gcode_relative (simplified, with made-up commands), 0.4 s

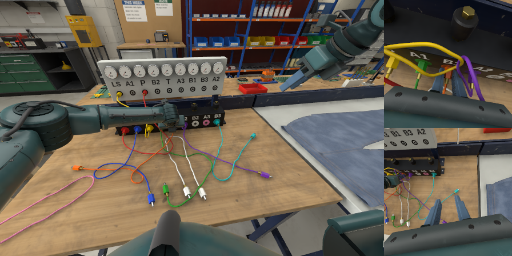R 455 -372 303, 52 13 -85, 25 -97 1, 32. L 632 9 43, 63 -1 -77, 0 -100 1, 18. Base. Camera 109 -12 452, 77 -11 -63, -15 -99 0

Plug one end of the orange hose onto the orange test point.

T2 G91 G1 X-4.3 Y0.0 Z0.7 A-0.4 B-0.2 C-0.2 S0.4
